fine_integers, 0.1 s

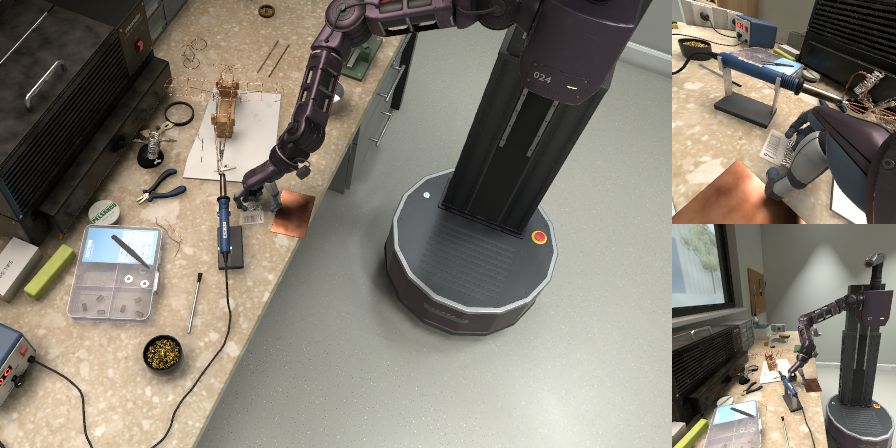R 512 -485 816, 40 17 -90, 43 -90 2, 29, tips 13 10 96, 13 67 96, 5 36 62, -8 34 55, -18 33 50. Camera 1225 -118 2116, -50 -13 -86, -38 92 8
51222,-48546,81551,-29109,-6723,-6707,2940,1319,970,9650,1317,6713,9562,517,3628,6194,-818,3361,5481,-1758,3286,4965

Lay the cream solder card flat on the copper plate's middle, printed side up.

52097,-49156,81170,-29071,-6158,-7070,3434,1217,591,9405,1215,7234,9458,517,3637,6275,-817,3361,5564,-1770,3287,5049
